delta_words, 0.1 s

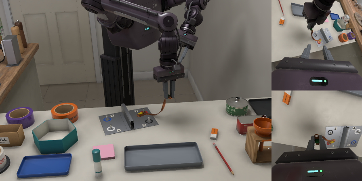R 102 601 1145, 0 100 -1, -94 0 -33, 15. L 140 509 1298, -46 68 -57, -89 -36 29, 42. Camera 723, -2 45 89, 100 5 0

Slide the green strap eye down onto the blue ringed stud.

R left 20 up 18 near 1 cw 11 close 15 L left 21 up 20 near 20 tipnear 15 cw 9 tipright 3
